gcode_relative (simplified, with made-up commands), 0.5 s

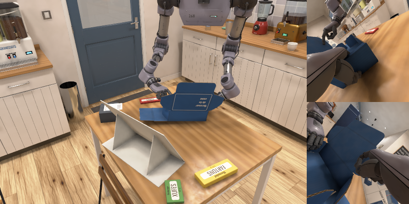R 364 -151 134, 33 34 -88, 46 75 47, 0, tips 33 78 94, 26 110 121, 5 40 64, -11 37 58, -27 36 55. L 222 59 20, 8 -27 -96, -27 92 -28, 3, tips 15 -45 120, 22 -63 125, 5 -62 124, -12 -62 121, -32 -64 109. Base. Camera 1445 124 810, -82 -27 -51, -29 96 -4

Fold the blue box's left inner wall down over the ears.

T1 G91 G1 X-35.7 Y-34.4 Z-14.6 A-3.4 B0.3 C8.8 S0.0
T2 G91 G1 X-0.6 Y7.7 Z0.0 A0.3 B-0.1 C-1.1 S0.0
